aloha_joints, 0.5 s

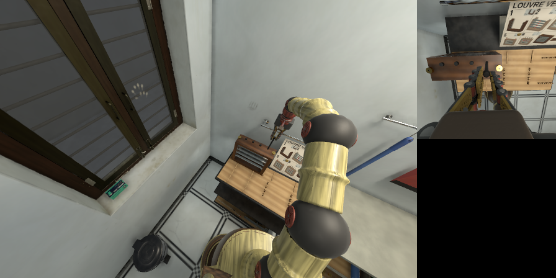R joints 8 32 23 64 0 57 12, 756 -96 434, 5 0 -100, -35 -94 -2, 15. Torso joints 500. Base. Camera 58 207 1157, 62 14 -77, 22 -97 0
[0.135, 0.566, 0.400, 1.119, 0.006, 0.997, 0.218, 0.11, 0.500, 0.000, 0.000, 0.000]

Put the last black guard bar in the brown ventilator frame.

[0.132, 0.595, 0.429, 1.124, -0.004, 0.932, 0.226, 0.04, 0.501, 0.000, 0.000, 0.000]
